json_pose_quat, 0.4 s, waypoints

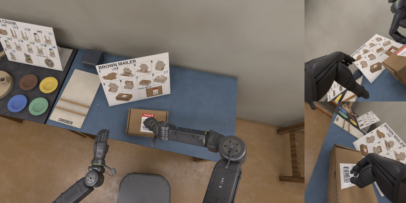R 489 -7 115, 0 0 -100, 65 76 0, 6, tips 8 27 103, 18 46 106, 3 47 107, -11 48 104, -25 49 93. L 399 203 170, 71 0 -71, -71 0 -71, 81, tips 12 10 103, 18 -89 104, 3 -89 105, -11 -89 103, -23 -88 86. Base. Camera 271 -35 1098, 36 2 -93, 8 -100 1
{"right": {"position": [0.489, -0.007, 0.115], "rotation": [0.000, 0.343, 0.939, 0.001], "gripper": 0.006, "thumb": [0.008, 0.027, 0.103], "index": [0.018, 0.046, 0.106], "middle": [0.003, 0.047, 0.107], "ring": [-0.011, 0.048, 0.104], "little": [-0.025, 0.049, 0.093]}, "left": {"position": [0.399, 0.203, 0.170], "rotation": [0.270, -0.652, 0.655, -0.270], "gripper": 0.081, "thumb": [0.012, 0.010, 0.103], "index": [0.018, -0.089, 0.104], "middle": [0.003, -0.089, 0.105], "ring": [-0.011, -0.089, 0.103], "little": [-0.023, -0.088, 0.086]}, "base": [0.000, 0.000, 0.000]}

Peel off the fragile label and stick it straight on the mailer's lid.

{"right": {"position": [0.486, -0.110, 0.168], "rotation": [-0.002, 0.343, 0.939, 0.001], "gripper": 0.081, "thumb": [0.010, -0.010, 0.103], "index": [0.018, 0.089, 0.105], "middle": [0.003, 0.087, 0.106], "ring": [-0.010, 0.089, 0.102], "little": [-0.024, 0.087, 0.086]}, "left": {"position": [0.399, 0.202, 0.170], "ring": [-0.011, -0.090, 0.103]}}
